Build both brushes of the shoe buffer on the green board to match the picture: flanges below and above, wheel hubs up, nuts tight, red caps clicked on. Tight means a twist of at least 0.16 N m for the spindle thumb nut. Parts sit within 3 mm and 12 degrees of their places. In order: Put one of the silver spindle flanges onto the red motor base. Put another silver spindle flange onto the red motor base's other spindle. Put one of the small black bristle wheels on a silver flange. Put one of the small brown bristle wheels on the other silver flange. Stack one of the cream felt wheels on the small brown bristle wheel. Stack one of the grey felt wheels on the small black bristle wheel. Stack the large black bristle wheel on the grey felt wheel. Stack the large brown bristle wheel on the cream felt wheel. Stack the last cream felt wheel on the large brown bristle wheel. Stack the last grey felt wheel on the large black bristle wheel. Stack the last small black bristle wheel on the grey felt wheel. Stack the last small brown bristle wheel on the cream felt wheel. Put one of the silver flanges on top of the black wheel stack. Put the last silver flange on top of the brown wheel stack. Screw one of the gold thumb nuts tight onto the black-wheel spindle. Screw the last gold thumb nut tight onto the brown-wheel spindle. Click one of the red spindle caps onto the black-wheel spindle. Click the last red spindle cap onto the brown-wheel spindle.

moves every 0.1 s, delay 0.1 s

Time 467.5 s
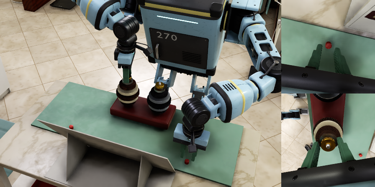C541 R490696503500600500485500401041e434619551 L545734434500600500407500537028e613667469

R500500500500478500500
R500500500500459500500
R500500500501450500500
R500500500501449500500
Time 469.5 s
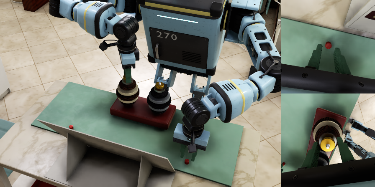C541 R490696503500600500473500596041e427640547 L545734434500600500407500537028e613667470

R500500500500448500500
R500500500500449500500e499506499
R501500500500449500500
R501500500500452500500
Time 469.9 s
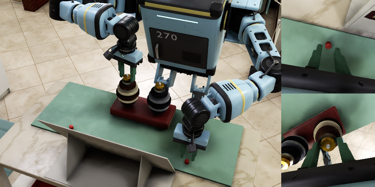C541 R490696503500600500413500549041e427643547 L545734434500600500407500537028e613667470

R500500500500470500500
R500500500500490500500
hold
R500500500500500500481
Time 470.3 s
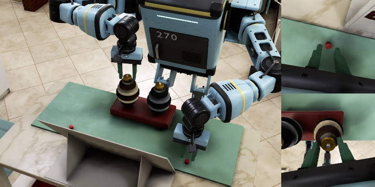C541 R490696503500600500401500514041e427645546 L545734434500600500407500537028e613667470

hold
hold
hold
R501500500500504500500
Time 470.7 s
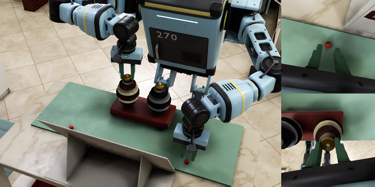C541 R490696503500600500401500514029e426645546 L545734434500600500407500537028e613667470

R501500500500522500500e502493500
R500500500500541500490
R500500500500550500500
R500500500500552500500e501494501
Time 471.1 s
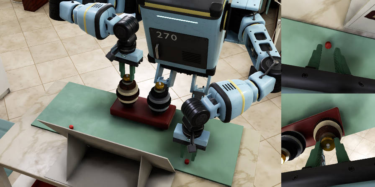C541 R490696503500600500416500554029e427643547 L545734434500600500407500537028e613667469

R500500500500552500500
R500500500500551500500e502492501
R500500500500551500500
R500500500500551501500e502491501
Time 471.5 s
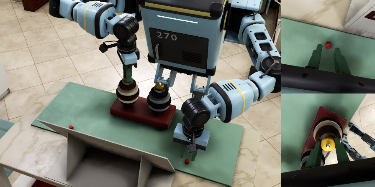C541 R490696503500600500478500598029e427640547 L545734434500600500407500537028e613667470

R500500500500552501500
R500500500500552500500e501492502
R500500500500551500500
R500500501500551501500e503491501
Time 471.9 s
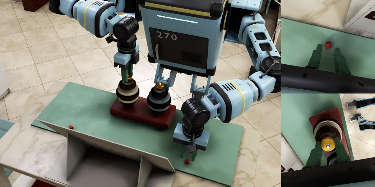C541 R490696503500600500554500584029e428637548 L545734434500600500407500537028e613667470

R500500501500552501500
R500500501500551501500e502489503
R500500501500551501500
R500500501500551501500e503490502
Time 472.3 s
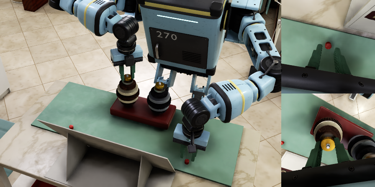C541 R490696503501600500598499522029e429633549 L545734434500600500407500537028e613667470

R500500501500552501500
R500500501500552501500e505489501
R500500501500551501500
R500500501500551501500e505488502
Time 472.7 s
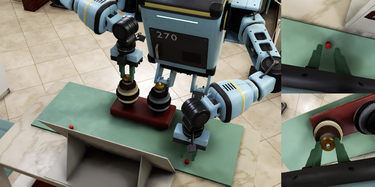C541 R490696503501600500584499446029e430629550 L545734434500600500407500537028e613667470

R500500501500551501500
R500500501500551501500e507486502
R500500500500552501500
R500500500500548501500
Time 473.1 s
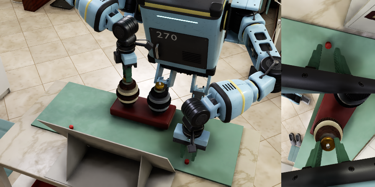C541 R490696503501600500522499402029e432623551 L545734434500600500407500537028e613667470

R500500500500529501500
R500500500500510500500
hold
hold
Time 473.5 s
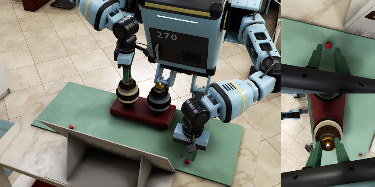C541 R490696503500600500485500401029e434621551 L545734434500600500407500537028e613667470

R500500500500500500512
hold
hold
hold
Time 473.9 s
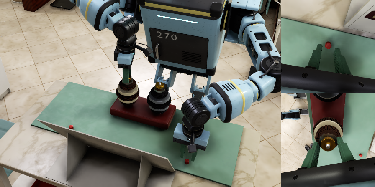C541 R490696503500600500485500401041e434620551 L545734434500600500407500537028e613667470

R500500500500488500500
R500500500500467500500
R500500500501453500500e496510497
R500500500501449500500
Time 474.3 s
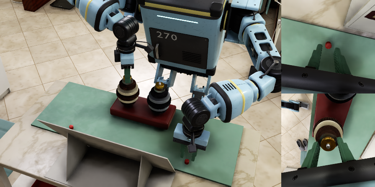C541 R490696503500600500518500402041e433622551 L545734434500600500407500537028e613667470

R500500500500449500500
R500500500500449500500e496510498
R500500500500449500500
R500500500500449500500
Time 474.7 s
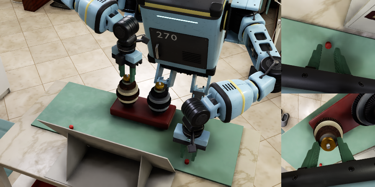C541 R490696503500600500582500443041e431627550 L545734434500600500407500537028e613667469

R501500500500448499500e496509499
R500501500501448500500
R500500500500449500500
R500500500500449500500
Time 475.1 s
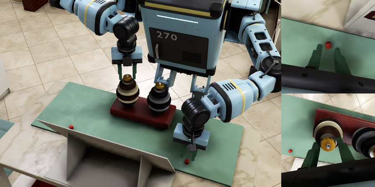C541 R490696503500600500598500518041e429631549 L545734434500600500407500537028e613667470

R500500500500449500500e499507498
R500500500501449500500
R501500500501449499500
R500500500500449499500e497508500
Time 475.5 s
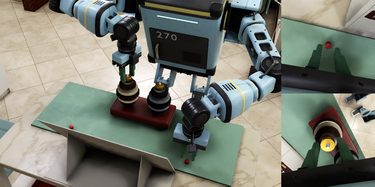C541 R490696503500600500557500582041e428635548 L545734434500600500407500537028e613667470

R499501500500448500500
R500500500500448500500
R501500500501449500500
R500500500500449500500e499506499
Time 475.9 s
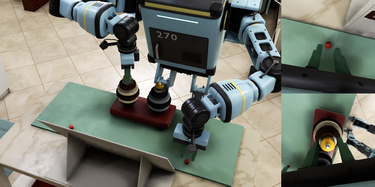C541 R490696503500600500482500598041e427639547 L545734434500600500407500537028e613667470

R500501500500449500500
R500500500500449500500
R500500500501448500500e499505499
R500500500501448500500
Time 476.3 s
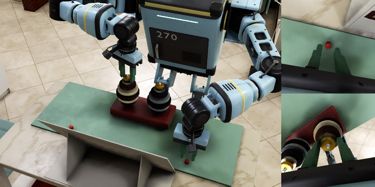C541 R490696503500600500418500557041e427643547 L545734434500600500407500537028e613667470

R500500500500460500500
R500500500500482500500
R500500500500496500500
hold
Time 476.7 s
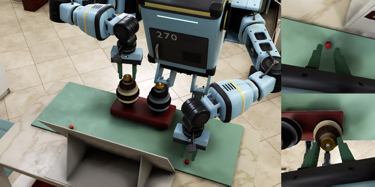C541 R490696503500600500401500514041e427645546 L545734434500600500407500537028e613667470

R500500500500500500481
R500500500
hold
hold
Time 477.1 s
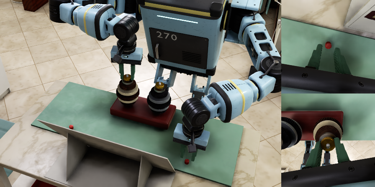C541 R490696503500600500401500514029e427645546 L545734434500600500407500537028e613667470

R501500500500512500500
R501500500500533500500e501493501
R500500500500547500490
R500500500500551500500
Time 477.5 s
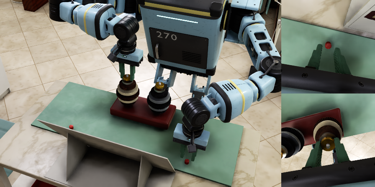C541 R490696503500600500411500545029e427643546 L545734434500600500407500537028e613667470

R500500500500552500500e501494501
R500500500499551500500
R500500500499551501500e502491501
R500500500500552501500
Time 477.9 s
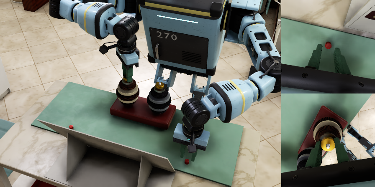C541 R490696503500600500469500595029e427641547 L545734434500600500407500537028e613667470

R500500500500552500500
R500500500500551500500e501492502
R500500500500551501500
R500500501500552501500e502491501
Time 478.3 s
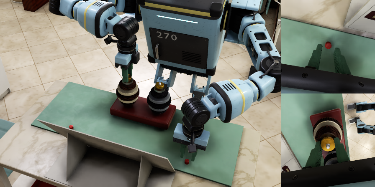C541 R490696503500600500545500589029e428637548 L545734434500600500407500537028e613667470

R500500501500552500500
R500500501500551501500e503489502
R500500501500551501500
R500500501500552501500
